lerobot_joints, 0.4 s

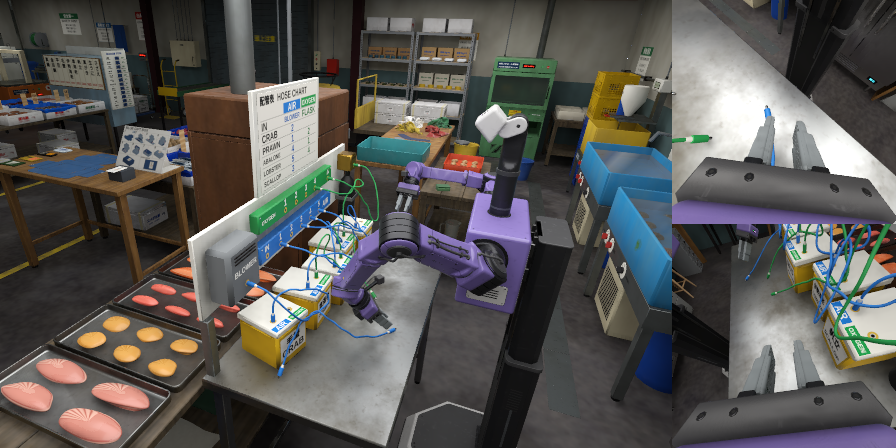R joints 109 95 73 98 107 101 -115, 428 -387 228, 7 76 -64, 100 -9 1, 28. L joints 132 34 13 114 5 -67 60, 328 197 81, -53 -42 -74, -60 80 -2, 28. Torso joints 794. Base. Camera 103 1255 929, 32 -84 -43, -93 -37 3
{"right_j1.pos": 108.9, "right_j2.pos": 94.9, "right_j3.pos": 72.8, "right_j4.pos": 98.2, "right_j5.pos": 106.7, "right_j6.pos": 101.4, "right_j7.pos": -114.6, "right_grip.pos": 30, "left_j1.pos": 131.7, "left_j2.pos": 34.1, "left_j3.pos": 12.9, "left_j4.pos": 114.0, "left_j5.pos": 5.2, "left_j6.pos": -67.5, "left_j7.pos": 59.7, "left_grip.pos": 29, "t1.pos": 794.2, "forward.pos": 0.0, "left.pos": 0.0, "turn_left.pos": 0.0}

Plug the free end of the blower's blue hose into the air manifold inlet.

{"right_j1.pos": 108.9, "right_j2.pos": 94.8, "right_j3.pos": 72.8, "right_j4.pos": 98.2, "right_j5.pos": 106.7, "right_j6.pos": 101.5, "right_j7.pos": -114.7, "right_grip.pos": 30, "left_j1.pos": 128.6, "left_j2.pos": 34.6, "left_j3.pos": 13.0, "left_j4.pos": 113.3, "left_j5.pos": 7.7, "left_j6.pos": -58.4, "left_j7.pos": 62.2, "left_grip.pos": 29, "t1.pos": 794.2, "forward.pos": -0.1, "left.pos": 0.0, "turn_left.pos": 0.0}
